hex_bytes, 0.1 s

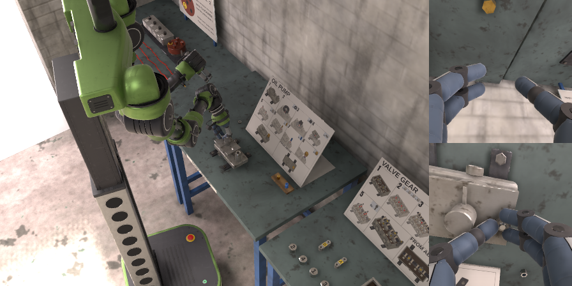R -86 1592 1458, 0 100 1, -75 -1 67, 2, tips 0 -11 144, 12 7 146, -12 8 145. L -162 1434 1701, 28 88 38, -69 -8 72, 32, tips 0 25 145, 12 -24 147, -12 -24 147. Base. Camera 2517, -6 75 66, 100 8 0

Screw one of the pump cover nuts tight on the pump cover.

8088018017F57F6A92FFF800800800800800800800800800800800800800800800BEE800800800800800800800800800800800800
